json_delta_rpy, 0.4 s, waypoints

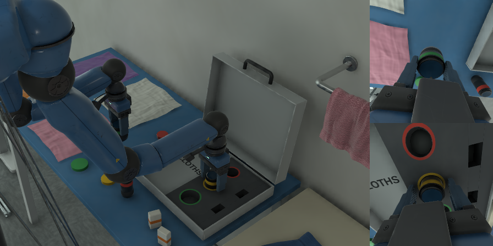R 550 -205 53, 0 0 -100, 0 -100 0, 68. L 417 143 107, 0 0 -100, 0 -100 0, 55. Base. Camera -223 -1116 1198, 47 64 -61, 81 -59 0

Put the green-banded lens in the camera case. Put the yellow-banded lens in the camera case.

{"right": {"position": {"x": -0.7, "y": -0.1, "z": 6.2}, "rotation": {"roll": 0.0, "pitch": -0.1, "yaw": 0.0}}, "left": {"position": {"x": -0.6, "y": -0.1, "z": 1.1}, "rotation": {"roll": 0.1, "pitch": 0.0, "yaw": 0.0}, "grip": 0.53}, "base": {"forward": 0.1, "left": 0.1, "turn_left": 0.0}}
